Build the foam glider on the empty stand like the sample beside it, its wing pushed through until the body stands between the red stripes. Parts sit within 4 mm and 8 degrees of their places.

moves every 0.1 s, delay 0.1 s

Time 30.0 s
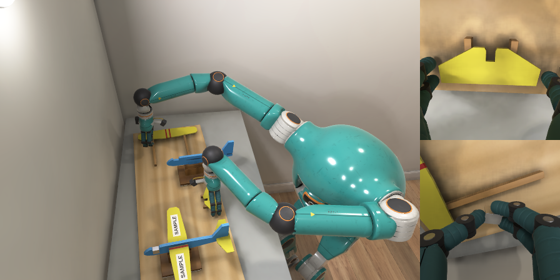C545 R439739486499600499493499400009t500487644i512509644m488517647e510678507 L504751419500600500479500598123t500570646i512431646m488430647e557704369

R542509498499501500500
R538516500
R528518501
R518516501
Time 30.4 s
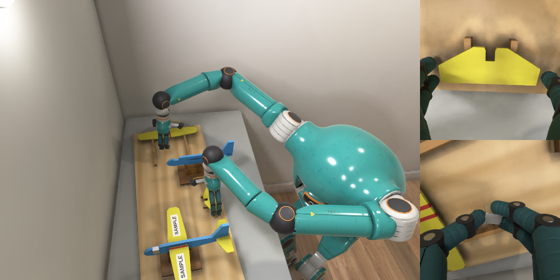C545 R456743485498600499492499400009t500487644i512509644m488517647e521682523 L504751419500600500479500598123t500570645i512431646m488431647e557704369

R509512500
R503508500500500499500
R500504500
hold
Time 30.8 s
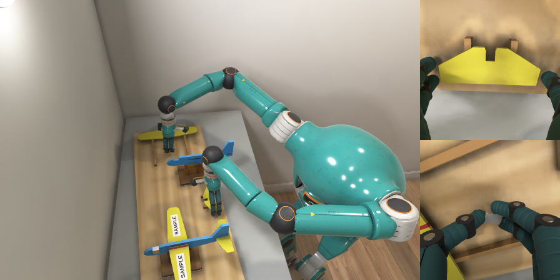C545 R459748485499600499492499400009t500487644i512509644m488517647e523684526 L504751419500600500479500598123t500570645i512431646m488431647e557704369

hold
hold
R500502501497500500500 L500501500500499500500t500495500i500505500m500505500
R500505503493500500500 L500502500
R500507505492500500500 Li500505500
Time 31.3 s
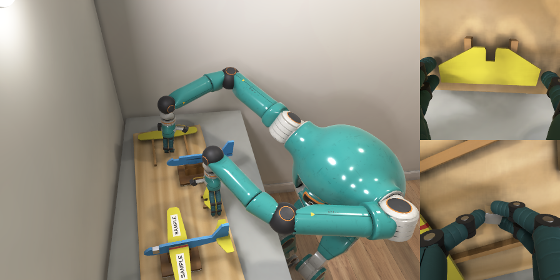C545 R459749485499600497492497400009t500487644i512509644m488517647e524685526 L504751419500600500478500598121t500570645i512432647m488431647e557704369

R500508504493500501500 Lt500500501i500501500m500499500
R500507502496500500500 L501497500t500497502i500503501m500503501
R501506501 L501494500t500491503i500507502m500506502
L505490501t500489502i500509502m500509502
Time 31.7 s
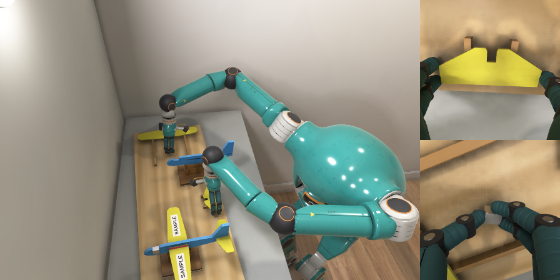C545 R459752487499599487492487401009t500487644i512509644m488517647e526686528 L504751419500600500478500597115t500567646i512435646m488434647e557704369

L512487502
Rt500507498m500488496 L522484503t500490501i500509501m500508501e500491486
L531484504500501500500t500490501i500509501m500508501e501484480
L540487506i500510501m500508501e502484478
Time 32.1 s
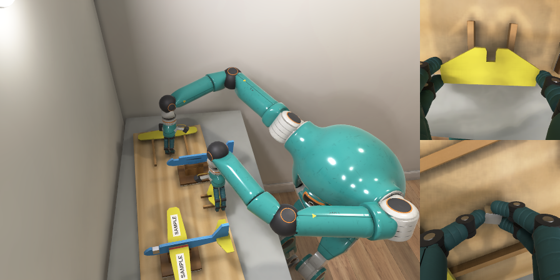C545 R459753487499599487492487401009t500487644i512509644m488517647e526686528 L509746420500600500478500598109t500563647i512438647m488437648e556702365

L546490508500500499500t500490501m500508501e503485480
L546491512t500492501i500508501m500507501e502483491
Rt500505498i500501500m500490496 L544490517t500495500i500505500m500504500e501485501
Ri500501501m500490497 L541488525t500498500i500503500m500502500
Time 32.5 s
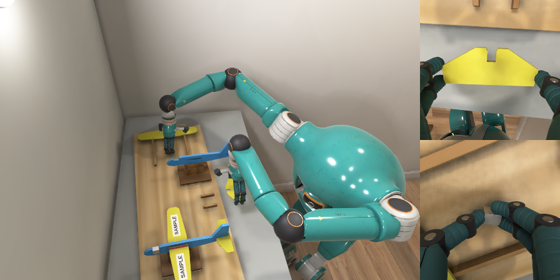C545 R459752487499599487492487401008t500487645i512509644m488516647e526686528 L528741424499600500478500598104t500561647i512440647m488440648e557695358

Rt500504499m500491497 L535488530t500499500i500501500m500501500
Ri500501501m500490497 L527486535t500500501m500499500
L519487538t500501500i500499500
Ri500501500m500492497 L507488541t500498499i500502500m500501499
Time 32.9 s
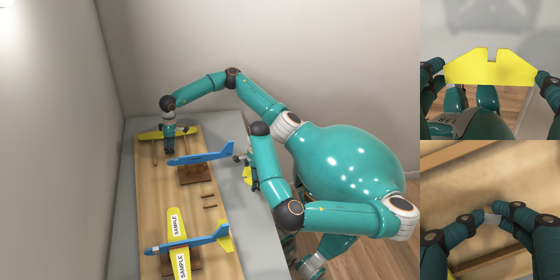C545 R459752487499599487492487401010t500486645i512510645m488516647e526686528 L543736437500600500478500598105t500562646i512440647m488440647e557690365

Rt500503499i500502501m500493498 L497489541t500498499i500501500
Ri500503501m500494498 L488491537
Rt500502499 L483493532500500500500t500499500e511483538
Rm500495498 L482496524
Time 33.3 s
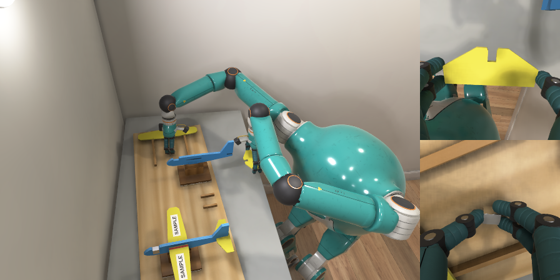C545 R459752487499599487492487401011t500486645i512511645m488516647e526686528 L543730454500600500478500598105t500562645i512440647m488440646e560685383

L485497517m500500501
Rt500503499m500494498 L489498509
Rt500505498i500499499m500493497 L493499503
Rt500506498i500498499m500492497 L496500501
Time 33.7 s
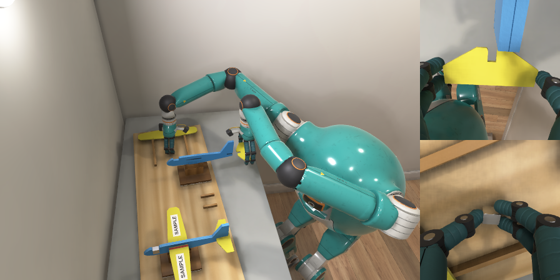C545 R459752487499599487492487401012t500485645i512513646m488516647e526686528 L536729462501600500479500598105t500562645i512440647m488439647e564682394

hold
Rt500507497i500498499m500491497 L500500500
Rt500507497
Rt500505498i500499500m500493498
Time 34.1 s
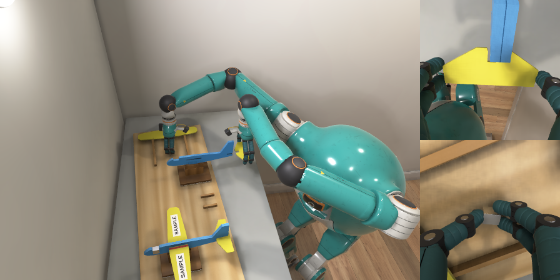C545 R459752487499599487492487401011t500486645i512511645m488515646e526686528 L535729462500600500479500598105t500562645i512440647m488439647e564682395

Rt500501500i500500501m500497499
R500499500t500499501i500502501m500501500
Rt500497500i500503500m500502499
Rt500496500i500505500m500503500
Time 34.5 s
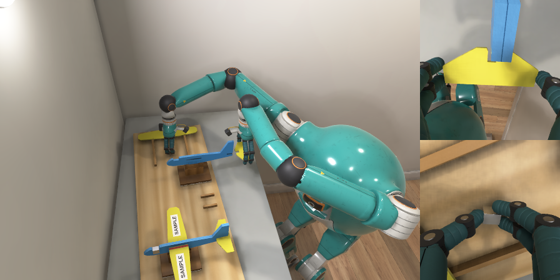C545 R459752487499599487492487401011t500485645i512511645m488517647e526686528 L535729462500600500479500598105t500562645i512440647m488439647e564682395

R500499500t500495500i500505500m500504500
R500496501t500490500i500511501m500508500
R500491501i500510501
R500486501
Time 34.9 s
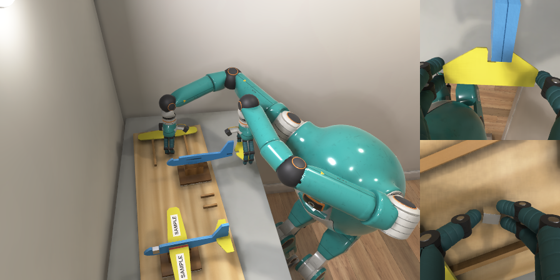C545 R459751487499599487492487401022t500480646i512517645m488521647e526686529 L535729462500600500479500598105t500562645i512440647m488439647e564682395

R499483501i500505501
R500482502
R500484501
R500488501
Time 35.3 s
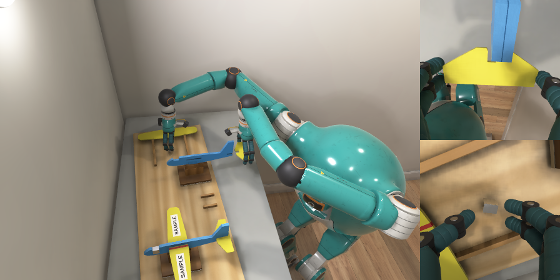C545 R459745488499599487492487401035t500474645i512525646m488526646e527686529 L535729462500600500478500598105t500562645i512440647m488439647e564682395

R500494500
R500498500
hold
hold
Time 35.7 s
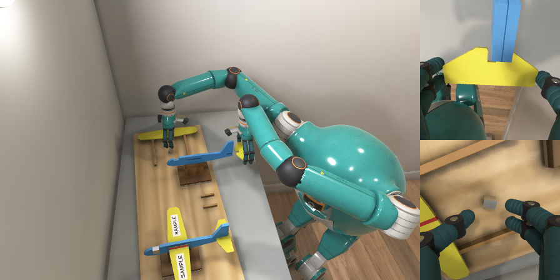C545 R459741488499599487492487401035t500474645i512525647m488526646e527686529 L535729462500600500478500598105t500562645i512440647m488439647e564682395

R500500500500497501500t500501500i500499500m500499500
R500500499500493502500t500505499i500496499m500496499
R500501499500487502500t500501500i500499500m500499500
R500501500500481503500t500505499i500496499m500496499
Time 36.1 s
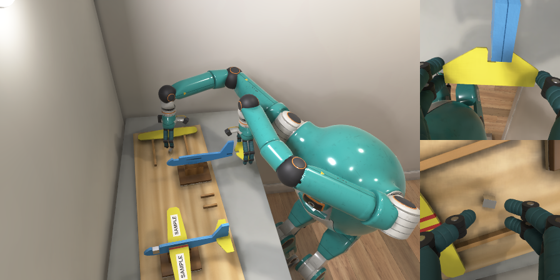C545 R459741488498599487500487401031t500476645i512524646m488524646e527686529 L535729462500600500479500598105t500562645i512440647m488439647e564682395

R500501500500476504500t500501500i500499500m500499500
R500501499500473505500t500505499i500496499m500496499
R499501499500471506500t500498501i500501501m500500501
R499500499501471506500t500498501
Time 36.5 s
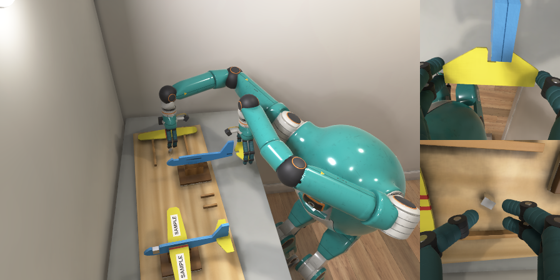C545 R459742487497599486537488408026t500479645i512521646m488522646e528686529 L535729462500600500479500598105t500562645i512440647m488439647e564682395

R500500499501471506500i500502501
R500501499500471505500e502505503
R500501500500470505500
R499500499500471506500
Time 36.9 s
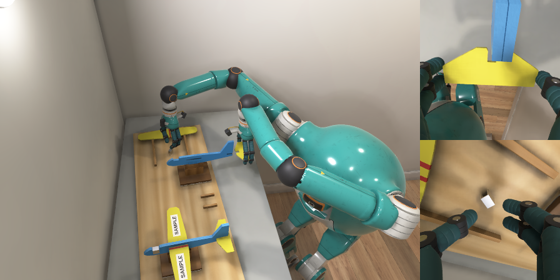C545 R459742487495599485570493429029t500476646i512523647m488523647e528687530 L535729462500600500478500598105t500562645i512440647m488439647e564682395

R500501500500475505500
R500501500500479504500
R500501500500485503500
R500500500500490502500
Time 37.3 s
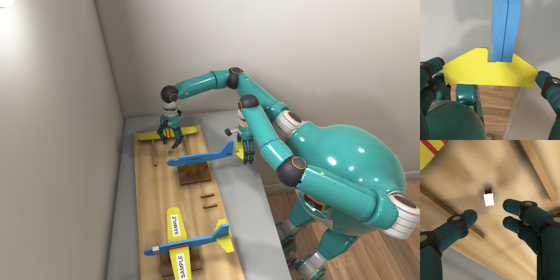C545 R459742487494598483593499463030t500476646i512523647m488523647e529688531 L535729462500600500479500598105t500562645i512440647m488439647e564682395

hold
R500500500
hold
hold
R500509500501500500500t500501500i500499500m500499500
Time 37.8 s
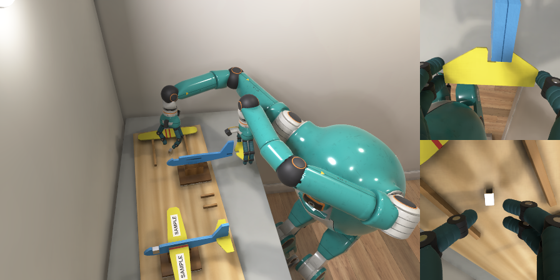C545 R459742487494598482595500469030t500476646i512523647m488523647e529688531 L535729462500600500479500598105t500562645i512440647m488439647e564681395

R500517501502500499500
R500520501
R499518500
R500513500
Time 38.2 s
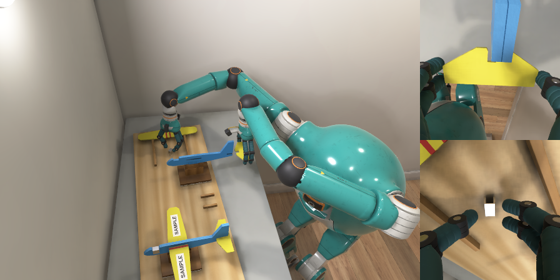C545 R459749487495599484595500469028t500477646i512522647m488522647e529687531 L535729462500600500479500598105t500562645i512440647m488439647e564681395

R500507499
R500504499
R500501500
hold
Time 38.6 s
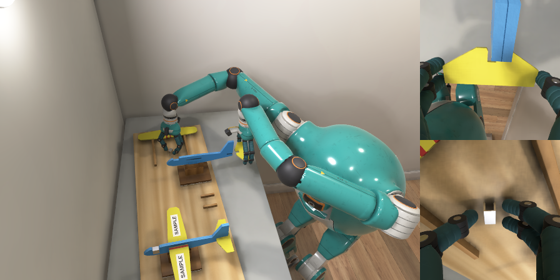C545 R459752487495599484595500469028t500477646i512522647m488522647e528687530 L535729462500600500479500598105t500562645i512440647m488439647e564681395

hold
R500501500t500504500i500496500m500495500
R500501500500501499500t500505500i500495500
R500501500t500505500i500495500m500495500
Rt500505500i500495500m500495500
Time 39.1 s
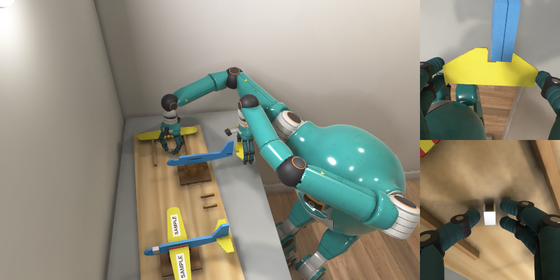C545 R459752487496599484595499468021t500481646i512519647m488518647e528687530 L535729462500600500478500598105t500562645i512440647m488439647e564681395

R500497500t500505500i500495500m500495500
R500491500t500503499i500498499m500498499
R501482496500503501500t500506498i500495498m500495498
R503474491500506501500t500502499i500498499m500498499
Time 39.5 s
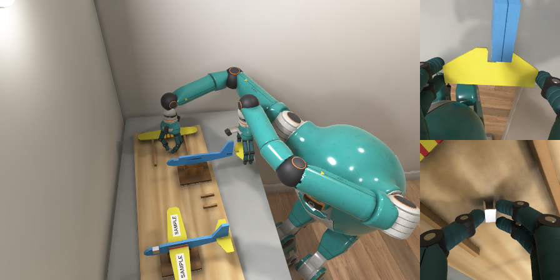C545 R459750487495599484594499467011t500486645i512514646m488514646e528687530 L535729462500600500479500598105t500562645i512440647m488439647e564681395

R506465485500512501500t500505498i500496499m500496499
R507459479499517501500t500507497i500494498m500494498
R510459472499522501500t500508497i500494498m500494498
R512462466499527501500t500495502i500503501m500503501
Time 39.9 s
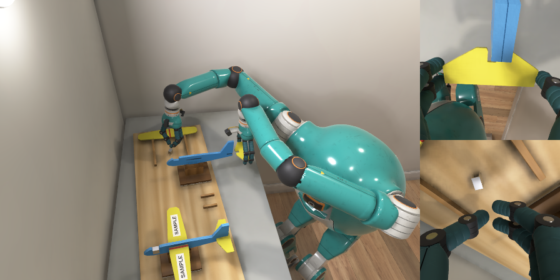C545 R461734479490598485586501448000t500492643i512509645m488509645e529686530 L535729462500600500478500598105t500562645i512440647m488439647e564681395

R513466463498530501500t500493503i500504502m500505502
R513471462498531501500
R513479462498530501500
R512487463498529501500t500499501i500501501
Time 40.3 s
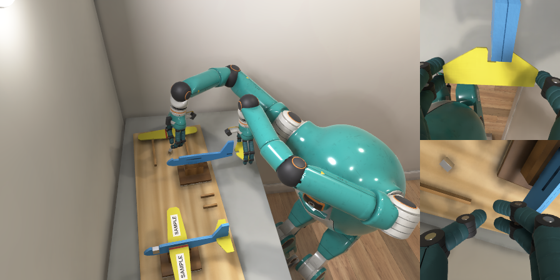C545 R467720463482598490555502417008t500487645i512512646m488512646e525682526 L535729462500600500478500598105t500562645i512440647m488439647e564682395

R510495470498525501500
R508501477498519501500
R505504485499512500500
R502504493499506500500
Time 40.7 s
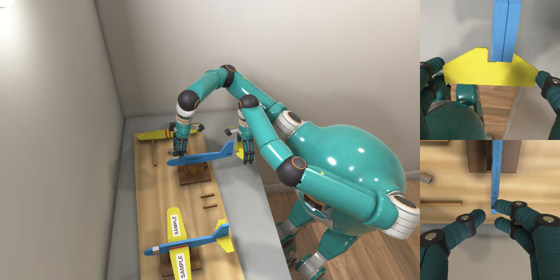C545 R471718451477597495525501403009t500486646i512513647m488513646e519678520 L535729462500600500479500598105t500562645i512440647m488439647e564681395

R500503498
R500501500
hold
hold
R498499504500497499500t500492500i500508500m500509501
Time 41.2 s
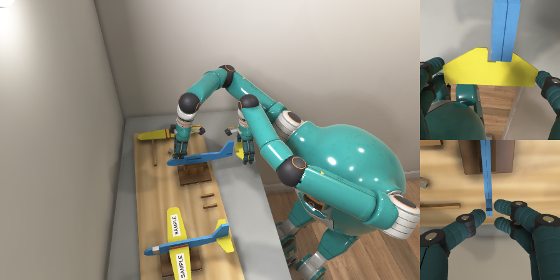C545 R471719450477597495522500402009t500486646i512513647m488513646e518678519 L535729462500600500479500598105t500562645i512440647m488439647e564681395

R496499510501492499500t500483500i500517500m500517501
R493499518501486500500t500476500i500524500m500524500
R491500525501481500500t500479500i500522500m500521500
R488504532501476499500
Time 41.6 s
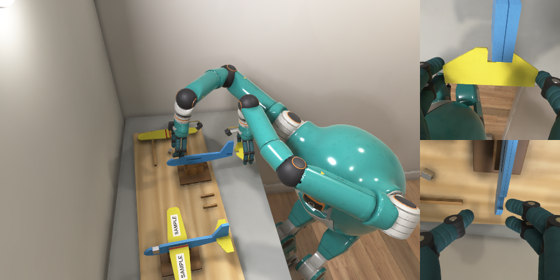C545 R469719456479597492537501407044t500468646i512530647m488530647e520679521 L535729462500600500478500598105t500562645i512440647m488439647e564681395

R486509536502472499500m500507500
R485517538502470499500
R485523537502470499500
R486528535502472499500t500499500e507509508
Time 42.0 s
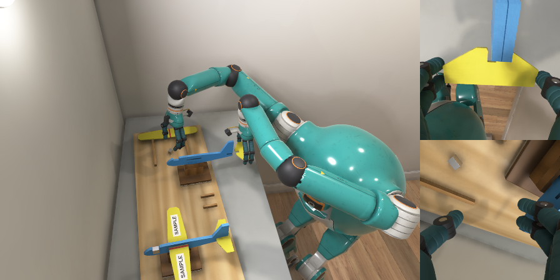C545 R463724471486598486571501430063t500459646i512540647m488540647e526683527 L535729462500600500479500598105t500562645i512440647m488439647e564681395

R487532533502474499500
R490532526502479500500
R493530520502484500500
R495523513501490500500
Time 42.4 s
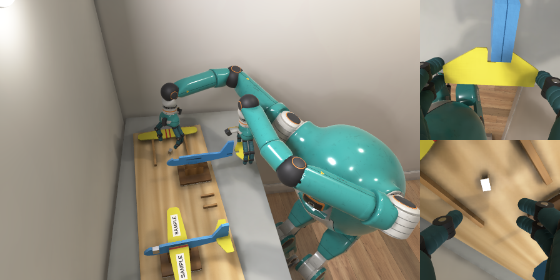C545 R458738484492599485591501459064t500459646i512540647m488540647e528685530 L535729462500600500478500598105t500562645i512440647m488439647e564682395

R497515507501494500500
R499507503
hold
hold
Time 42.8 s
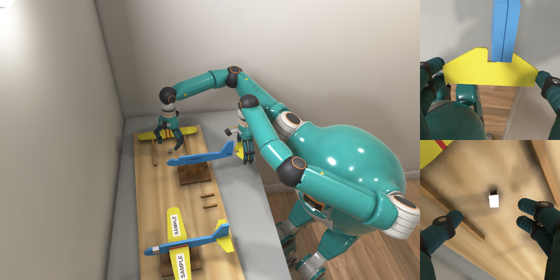C545 R457743487494599485594501466064t500459646i512540647m488540647e528685529 L535729462500600500478500598105t500562645i512440647m488439647e564682395

R502508499499499500500t500504500i500496500m500496500
R504516499499498500500t500512500i500488500m500488500
R504518500499498500500
R503517500t500512500i500488500m500488500
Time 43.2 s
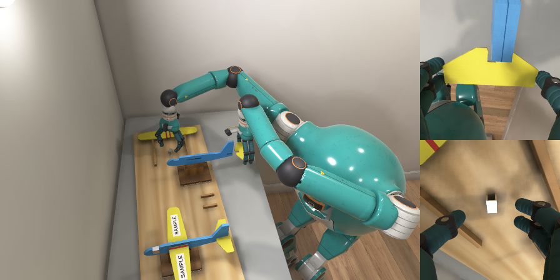C545 R458748487494599484595500468052t500465646i512534647m488534647e528686530 L535729462500600500478500598105t500562645i512440647m488439647e564682395

R501512499500499500500t500513500i500487500m500487500
R500507499t500513500i500487500m500487500
R500503499t500513500i500487500m500487500
Rt500504499i500497499m500497499
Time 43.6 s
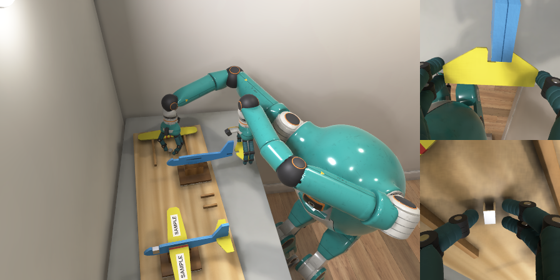C545 R459752486495599484595500469023t500480646i512520647m488520647e528686530 L535729462500600500479500598105t500562645i512440647m488439647e564682395

R500500500t500507497i500494498m500494498
Rt500502499i500498499m500498499
Rt500506499i500495499m500495499
Rt500508498i500493499m500493499
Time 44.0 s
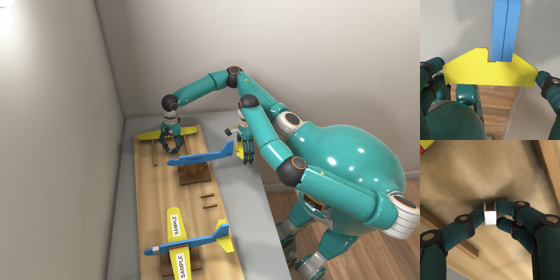C545 R459753486495599484595500469012t500485644i512515646m488514646e528686530 L535729462500600500479500598105t500562645i512440647m488439647e564682395

R500497500t500510497i500492498m500492498
R500494500t500509496
R500492500t500510496i500492497m500492497
R500491500t500509496
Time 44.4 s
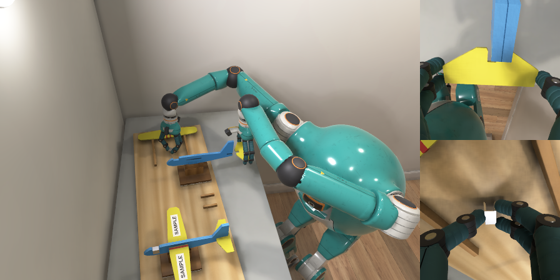C545 R459751486495599484595500469009t500487645i512513646m488513646e528686530 L535729462500600500479500598105t500562645i512440647m488439647e564682395

R500494500
R500498500
hold
hold
R500494499
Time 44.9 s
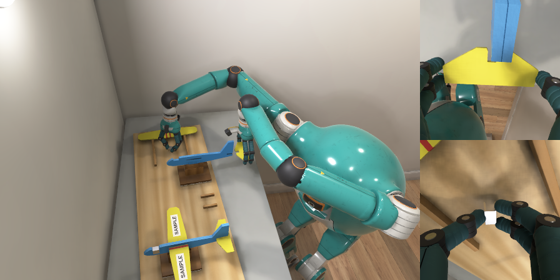C545 R459749486494599484595500469009t500487645i512513646m488513646e528686530 L535729462500600500478500598105t500562645i512440647m488439647e564682395

R500485498500501500500
R501474496500504500500
R502464494499506500500
R503455491499507500500e497500498
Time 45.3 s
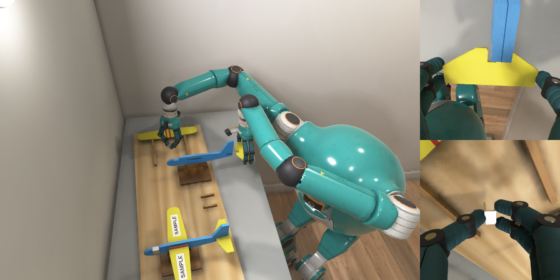C545 R459740485494598484594500465009t500487645i512513646m488513646e529685530 L535729462500600500478500598105t500562645i512440647m488439647e564682395

R504449489499508500500
R504446487499509500500
R505447487500510500500
R505448485500512500500
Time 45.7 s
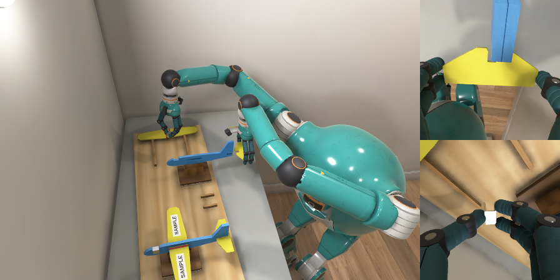C545 R461718480491598483589500454009t500487645i512513646m488513646e527684529 L535729462500600500478500598105t500562645i512440647m488439647e564682395

R506451482499515500500
R508456477498519500500
R510462472498522500500
R511475469498525500500
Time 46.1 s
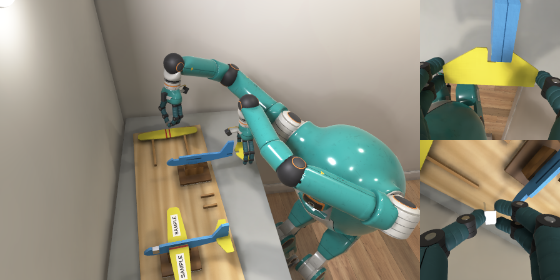C545 R464697472486598485574500433009t500487645i512513646m488513646e522679523 L535729462500600500478500598105t500562645i512440647m488439647e564682395

R511489468498526500500
R510508471498523500500
R508524475498520500500
R507538479498518500500
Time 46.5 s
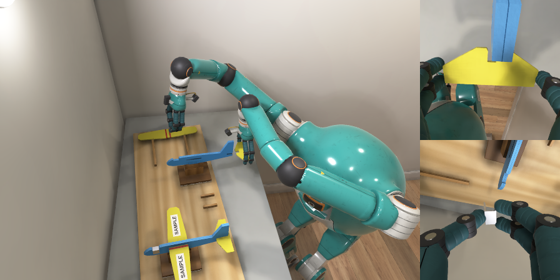C545 R468696459481597488546499411009t500487645i512513646m488513646e519676518 L535729462500600500479500598105t500562645i512440647m488439647e564682395

R506546482498515500500
R505544487499511499500
R504536490499509499500
R502524494499506500500
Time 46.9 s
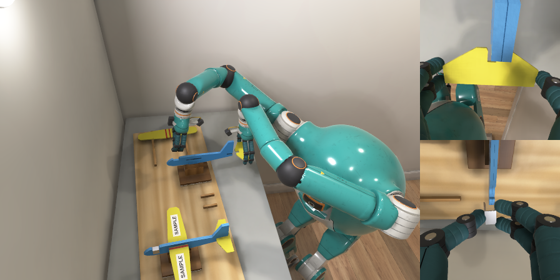C545 R470714452479597491526497404009t500487645i512513646m488513646e519678519 L535729462500600500479500598105t500562645i512440647m488439647e564682395

R501513497
R501505499
R500501500
hold
